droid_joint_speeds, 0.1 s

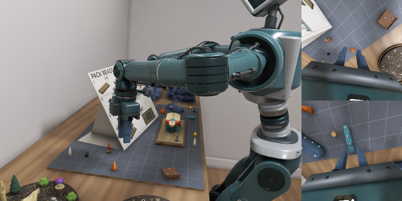R joints 84 28 -101 54 -86 75 -84, 603 -243 50, 1 1 -100, 93 36 1, 30. L joints 105 86 -115 115 -93 81 -95, 358 411 110, 0 -1 -100, -83 56 0, 30. Torso joints 408. Base. Camera -64 1092 461, 43 -86 -28, -89 -46 7

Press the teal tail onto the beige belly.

[-0.15, -0.02, -0.02, -0.07, -0.04, -0.14, -0.04, 0.73, 0.00, -0.01, 0.00, 0.00, 0.00, 0.00, 0.00, 0.73, 0.000, 0.000, 0.000, 0.00]
